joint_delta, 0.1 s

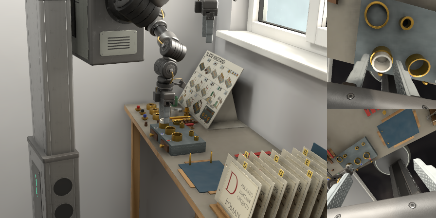R joints 143 15 -125 132 -44 28 -132, 380 -136 457, 0 0 -100, -45 -89 0, 110. L joints 73 19 -116 108 -65 -24 -11, 382 147 80, 0 0 -100, -14 -99 0, 44. Torso joints 895. Base. Camera -502 -1456 701, 46 84 -30, 88 -47 3

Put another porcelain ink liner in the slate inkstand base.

R500499500500500500501500 L525522508525488518492500 B500500500
